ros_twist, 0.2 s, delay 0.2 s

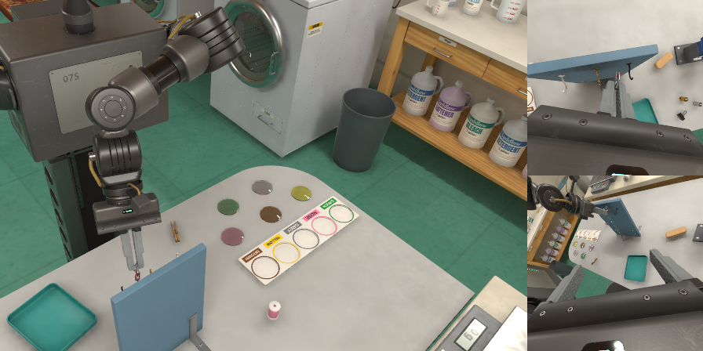R 342 -429 436, 47 68 -56, 61 -71 -36, 110. L 547 -130 294, 47 -14 -87, -29 -96 0, 6. Camera 1087 -348 1033, -54 51 -66, 61 79 11

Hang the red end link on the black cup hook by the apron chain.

right_twist: {linear: {x: 0.000, y: 0.000, z: 0.000}, angular: {x: 0.00, y: 0.00, z: 0.00}}
right_gripper: {position: 0.110}
left_twist: {linear: {x: 0.003, y: -0.022, z: -0.024}, angular: {x: 0.00, y: 0.00, z: 0.00}}
left_gripper: {position: 0.000}
